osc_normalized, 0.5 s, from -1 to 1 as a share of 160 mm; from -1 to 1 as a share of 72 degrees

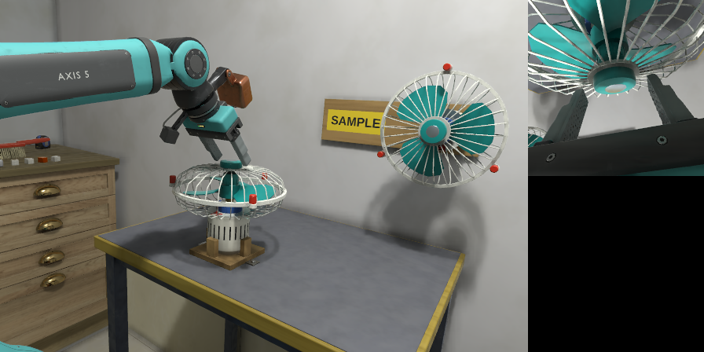R 352 -3 1072, 64 0 -77, 1 100 0, 70. Camera -216 -491 1185, 80 56 -20, 58 -81 6

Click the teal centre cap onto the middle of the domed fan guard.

[-0.204, 0.004, 0.460, 0.000, 0.000, 0.000, -0.28]
